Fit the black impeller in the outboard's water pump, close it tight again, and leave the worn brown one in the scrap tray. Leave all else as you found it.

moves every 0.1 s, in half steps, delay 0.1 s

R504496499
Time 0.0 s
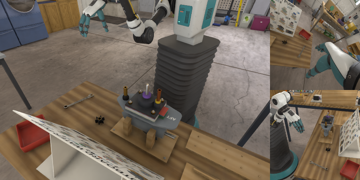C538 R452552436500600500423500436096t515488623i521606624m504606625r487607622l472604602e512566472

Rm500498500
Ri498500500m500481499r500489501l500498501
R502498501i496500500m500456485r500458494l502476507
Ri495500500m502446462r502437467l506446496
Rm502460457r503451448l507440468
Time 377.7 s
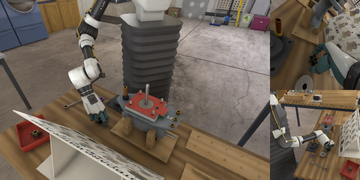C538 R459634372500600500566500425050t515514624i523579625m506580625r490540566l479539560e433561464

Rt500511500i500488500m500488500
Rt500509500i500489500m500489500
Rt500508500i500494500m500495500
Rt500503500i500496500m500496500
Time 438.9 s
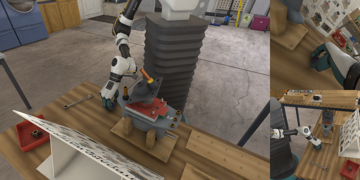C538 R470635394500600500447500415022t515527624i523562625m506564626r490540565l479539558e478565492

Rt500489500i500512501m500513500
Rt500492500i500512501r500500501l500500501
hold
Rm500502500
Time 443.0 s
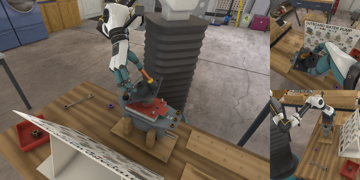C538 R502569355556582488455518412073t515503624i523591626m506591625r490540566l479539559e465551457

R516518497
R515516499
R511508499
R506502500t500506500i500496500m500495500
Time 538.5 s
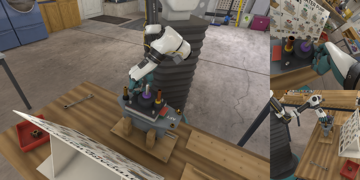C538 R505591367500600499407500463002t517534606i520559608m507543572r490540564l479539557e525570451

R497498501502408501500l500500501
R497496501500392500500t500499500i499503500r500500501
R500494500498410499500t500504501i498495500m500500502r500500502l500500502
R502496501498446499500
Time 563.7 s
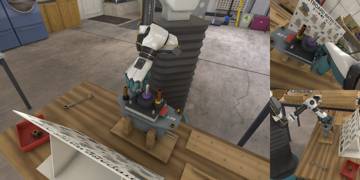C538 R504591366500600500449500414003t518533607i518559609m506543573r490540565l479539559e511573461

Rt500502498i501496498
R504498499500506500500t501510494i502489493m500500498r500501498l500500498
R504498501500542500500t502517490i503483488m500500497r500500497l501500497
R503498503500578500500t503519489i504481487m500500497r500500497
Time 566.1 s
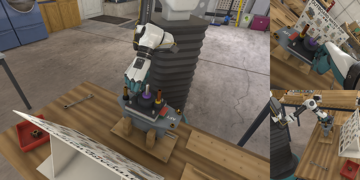C538 R504591366500600500445500416003t518532606i519558608m507543574r490540566l478540559e512573461

R505500504500604500500t500506498i500496497m500500498l501500498
R508498503501604503500t500504499i500496499l500500499
R506498500502574501500t501500500i500498500m500500501r500500501
R503498499502528501500t501497500i500501500l500500501
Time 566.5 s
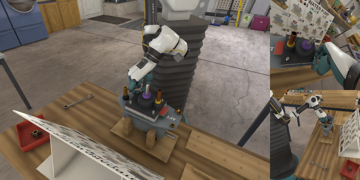C538 R505591367500600500407500463002t517534605i518558608m507543572r490540564l479539558e525571451

R500500500500470500500t501495501i500503500l500500501
R499498502500424500500i500503500
R499496504500398500500t500499500i500504500
R499496502498396499500t500505500i500496500r500500501l501500501
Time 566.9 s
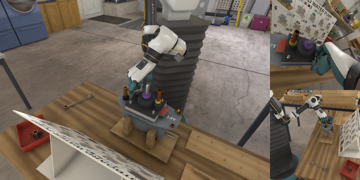C538 R504591367500600501427501432008t518530606i518561608m507543574r490540565l478539559e519573457

R502496501498428499500t500505500
R502496501498464499500t500504500i500495500
Rt500502498i500497498
R504498499500506500500t501509495i502490494m500500498r500500497l500500498
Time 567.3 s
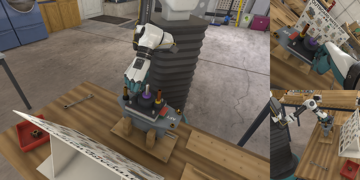C538 R504591366500600500453500412002t517534606i518559608m507543574r490540566l479539560e510573462

R504498501500542500500t502516491i503484489m500500497
R504498501500580500500t503518490i504482488m500500497r500500497l500500497
R506498502500604500500t503520489i504480487m500500497r500500497
R506498502499604502500t503515492i502484491r500500498
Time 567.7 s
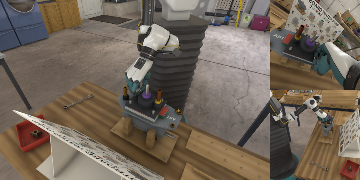C538 R504591367501600500422500438002t515534606i519558608m507543570r490540563l479540556e520572457

R504498501499574502500t502505497i501494497m500500501r500500501l500500501
R504498501499532502500t503499500i501502500
R503498499502470501500t502496500i500504500
R501498498502424501500i500505500
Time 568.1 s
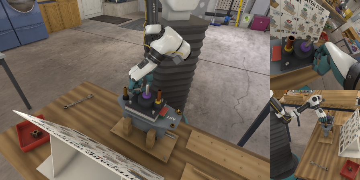C538 R505591367500600500409500459004t516533606i519560608m507543571r490540564l479540557e524571452

R498498499500398500500
R499496502498398499500t502504500i500495500m500500503r500500503l500499502
R501496503498428499500i500495500
R502496501500462500500t501504500i499495500
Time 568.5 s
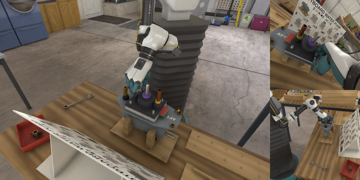C538 R504591367500600500448500414003t517533606i519559608m507543573r490540566l479539559e512574461

R504496501500490500500t501501499i500497498r500501500
R504496501500506500500t501509495i502490494m500500498r500500498l501501498
R504498501500542500500t502516491i504484489m500500497r500500497
R503498503500578500500t502518490i504481487m500500497r500500497l501501497
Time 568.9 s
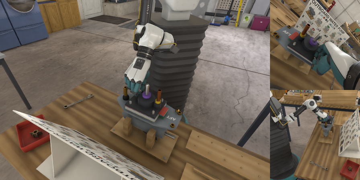C538 R504591366500600500446500416002t517534606i518559608m507543572r490540564l479539558e513573461

R503498503500604500500t503520489i505480487m500500497r500500497
R503498503499606502500t503515492i504484491
R504498501499574502500t502505497i501494497m500500501r500500501l500500501
R504500501499530502500t502499500i500501500
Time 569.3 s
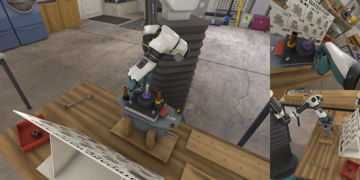C538 R505591367500600500407500463001t514534606i518558608m507543570r491540562l479540556e525571452

R502500501500470500500t502496500i500504500
R500500500500424500500t501496501i499505500
R498498499500398500500t500497500
R500496500500398500500t500500499
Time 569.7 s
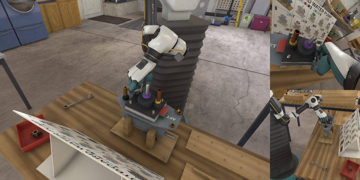C538 R504591366500600500426500432008t516530606i518562608m507543571r491540564l479540557e519573458

R502496501500428500500
R502496501i500501500
Rt501500501m500500501r500500501l500500501
Rm500500502
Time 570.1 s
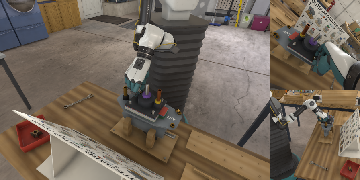C538 R504591366500600500451500413008t516531606i518564608m507543571r491540564l479540557e511574462

Rr500500502l500500502
Rm499500502
Rt501505500i501495500l500499501
R501498503500498500500
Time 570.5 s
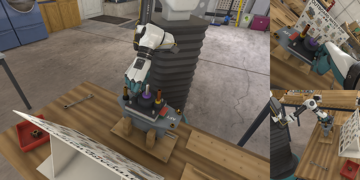C538 R504591366500600500451500413006t517532607i518563608m506543574r491540566l479539559e511573462

R501498503500496500500i500495500
Rt500497500i500495500
R502498501500508500500t500500498i500496498
R502498501500542500500t501509494i502490493m500500498r499501498l500501498
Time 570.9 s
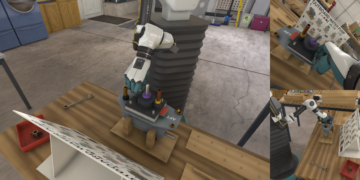C538 R504591366500600500451500413003t518533606i518558609m506543574r491540566l479539559e510573462

R503498503500578500500t502517491i504484489m500500497r500500497l501500497
R505496504499602502500t502518490i504483488m500500497r500500497l501501497
R506496502499604502500t502514493i503486492
R506498502499574502500t502505497i501495497m500500501r500500501l500500501
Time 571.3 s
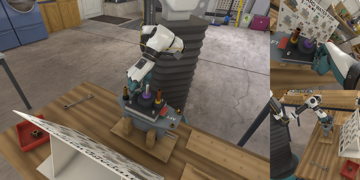C538 R504591367500600500416500445002t515534606i518558608m506543571r490540563l479540556e520573457

R504498501500530500500t503498500i500501500m500500502
R502498501500470500500t503496500i500503500
R501500498502422501500t502495501i500504500l500500501
R498498499502396501500t500498500
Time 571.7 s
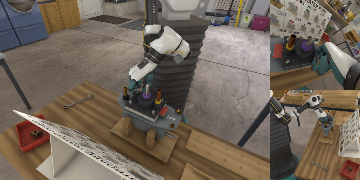C538 R505591367500600500416500446007t517530606i518561608m506543572r490540564l479539558e522572455

R500496500500398500500t500505500i500495500m500500502r500500502l500500502
R501496503498426499500t500505500i500496500
R502496501498462499500i500495500
Rt501501499i501497499
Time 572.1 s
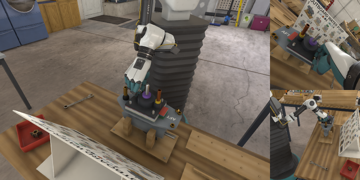C538 R504591367500600500452500412002t517534606i518559608m506543574r490540566l479539560e510574462

R504496501500508500500t501509495i502490494m500501498r500500498l500500498
R504498501500544500500t502516490i503484489m500500497r500500497
R503498503500580500500t502518489i504482487m500500497l501500497
R505498504500602500500t503520489i504480487m500500497r500500497
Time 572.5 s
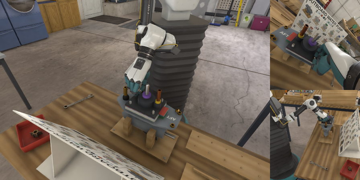C538 R504591367500600500434500425001t516534606i519558608m506543571r490540563l479539557e517573459

R505498504500604500500t503515492i503484490
R503498503500576500500t501505498i501494497m500500501r500500501l500500501
R503498503499532502500t502499499i501501499
R502500501500470500500t502496501i500503500l499500501
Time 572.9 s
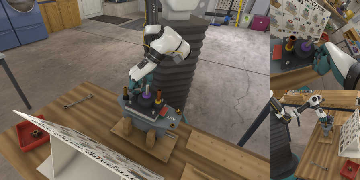C538 R505591367500600500406500465002t514534606i519559608m506543571r491540563l479539557e525570451

R500500500500424500500t502496500i501504500
R497498501500398500500i500503500
R499496502499398502500t502505500i500495500m500500503r499500503l501500502
R502496501499428502500t501505500i499495500
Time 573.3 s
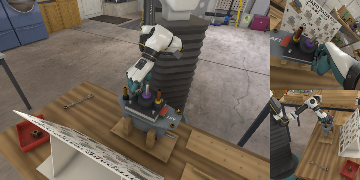C538 R504591367500600500439500421006t517531606i519561608m506543572r490540564l478539558e515573460

R503496499500462500500i500495500r500500502
R504498499500490500500t500501499i500496498
R504498501500508500500t501509494i502489493m500500498r500500498l500500498
R503498503500542500500t502517489i504483488m500500497r500500497
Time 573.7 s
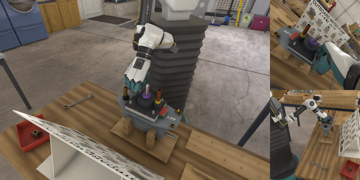C538 R504591366499600500452500412002t517534606i518558608m506543573r490540566l479539559e511574462

R503498503500578500500t502519489i504482487m500500497r500500497l501500497
R503496503500604500500t503520488i504481487m500500497r500500497
R505496504500606500500t503515492i503485491
R505496504499574502500t502505497i500494497m500500501r500500501l500500501
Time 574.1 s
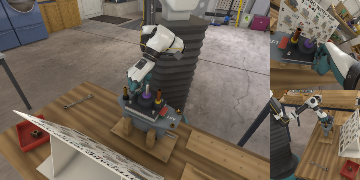C538 R504591367500600500412500452001t514534606i519558608m506543570r490540562l479539556e523571454

R504498501499530502500t502499500i499501500
R502498501500472500500t503496501i500503500l499500501
R500498500500424500500t503495500i500504500
R497498501500398500500
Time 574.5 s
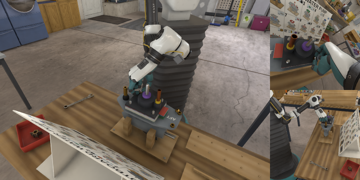C538 R505591367500600500416500446006t516531607i518561608m506543571r490540564l478539557e522572455

R500496500500398500500t500500499
R502496501500432500500i499501500
R502496501498468499500t500501500i499502500
Rm500500501r500500501l501500501
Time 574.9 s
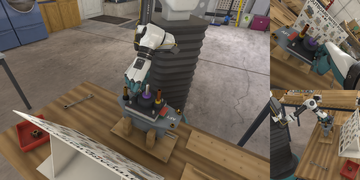C538 R504591367500600500451500413007t516531606i518563608m506543571r490540564l478539557e511574462

Rm500500502r500500502
Rt501500500m500500502l501500502
Rm500500502
Rt501505500i501495499
R502498501500498500500
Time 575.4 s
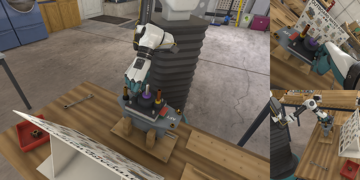C538 R504591366500600499451500413008t517531606i518564608m506543574r490540566l479539559e510574462

R502498501500496500500i500495500
R502498501t500497500i500495500
R502498501499508502500t500500499i500497499
R502500501502542501500t501509495i502491494m500500498r500501498l500500498
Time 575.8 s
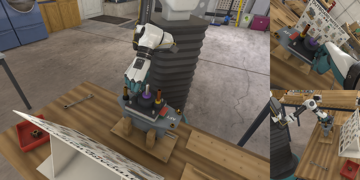C538 R504591366500600499453500412003t517533607i518559608m506543574r490540566l479539559e510573462

R503498503502578501500t502516491i503486490m500500497r500500497
R505498504500602500500t502515492i503487492m500500497l501500497
R506498502499604502500t502512494i502490494r500500498
R506498502499574502500t502504498i501496498m500500501r500500501l500500501
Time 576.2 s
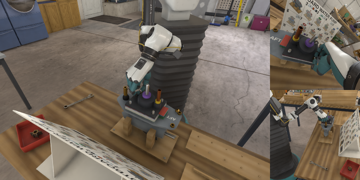C538 R504591367500600500422500438001t516534606i519558607m506543571r490540563l479539557e520573457

R504498501500530500500t502498500i500500499m500500502
R503498499500470500500t503496501i499502499
R501498498500424500500t502496501
R499498502500398500500
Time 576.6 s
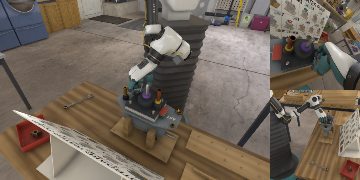C538 R505591366500600500412500453005t517531606i519560607m506543573r490540564l479539558e522572455

R499496502500396500500t501505500i500497501m500500502r500500502l500500502
R499496502500426500500
R502496501497462501500i500496501
Rt500502498i500497498m500501500
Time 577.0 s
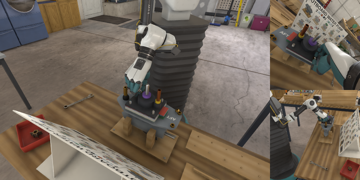C538 R504591366500600500451500413002t518533607i519559608m506543574r490540566l479539560e510573462

R504498501500508500500t501510494i502490494m500500497r500501498l500500498
R504498501501542498500t501517489i503484488r500500497l501500497
R503498503501578498500t502519489i504482488m500500497
R504498501500602500500t502520488i503481487m500500497r500500497l501501497
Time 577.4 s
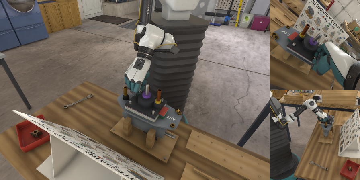C538 R504591367501600500440500420001t517534606i520558607m506543572r491540564l479539557e516573459

R504496501501606503500t503515492i502485491l500500498
R503496503501574503500t503505497i501494497m500500501r500500501l500500501
R503498503499530502500t503499500i500501500
R501498504500470500500t504497499i500503499
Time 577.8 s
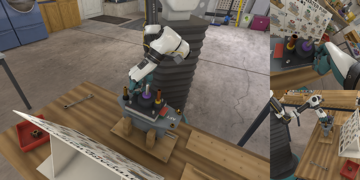C538 R505591366500600500407500464002t514534606i519559608m506543570r491540563l479539556e525570451

R499498504500424500500t503496500
R497498501500398500500i500502500
R498496499500396500500t501504501i499496501m500500503r499500503l500500502
R502496501498428499500
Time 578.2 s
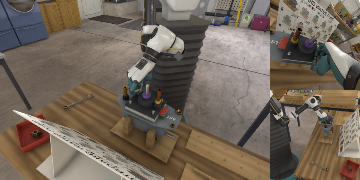C538 R504591367500600500433500426007t517531606i519561607m506543571r491540564l479539557e515573460

R502496501498462499500i499495500
Rt500502498i500497498
R504498499500508500500t501509494i502489493m500500498r500500498l500500498
R504498501500542500500t501514492i503486491m500500497r500500497
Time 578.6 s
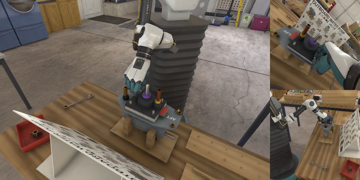C538 R504591367500600500453500412002t518534606i518558608m507543574r490540566l479539559e510574462

R504498501500578500500t501509495i502490494m500500497l501500497
R506498502500604500500t501510495i502490494m500500497r500500497
R506498502500606500500t502508496i502492496
R506498502501574503500t501503499i500497499m500500501r500500501l500500501
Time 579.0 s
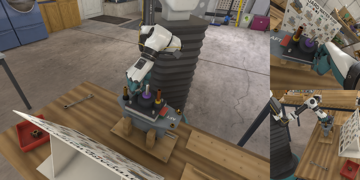C538 R504591367500600500416500445002t515534606i518558608m507543570r490540562l479540556e523572454

R504498501501530503500t502499500i500501500
R502498501500470500500t502496500i499503499
R500498500500424500500t502495502
R497498501500398500500t501497500
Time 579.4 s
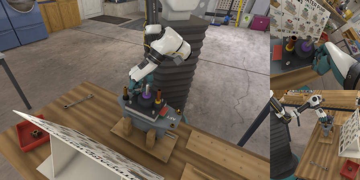C538 R505591366500600500412500453005t517532606i518560607m507543571r490540564l479540557e522572455

R499496502500398500500t500500499
R499496502498430499500t500501499
R502496501498468499500i500502501
Rm500500502r500500501l500500501
